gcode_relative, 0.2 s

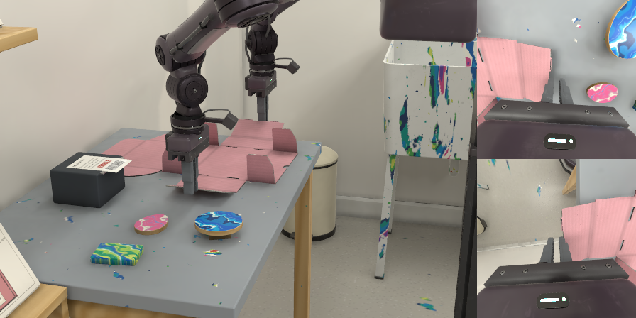R 486 -269 39, 0 -1 -100, -2 100 -1, 11. L 476 247 39, 0 1 -100, -2 100 1, 11. Base. Camera -66 1453 576, 32 -88 -34, -94 -34 -2

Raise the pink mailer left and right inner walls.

T1 G91 G1 X-0.1 Y11.5 Z16.1 A0.0 B0.0 C0.0 S11.7
T2 G91 G1 X0.2 Y-10.9 Z16.3 A0.0 B0.0 C0.0 S11.9
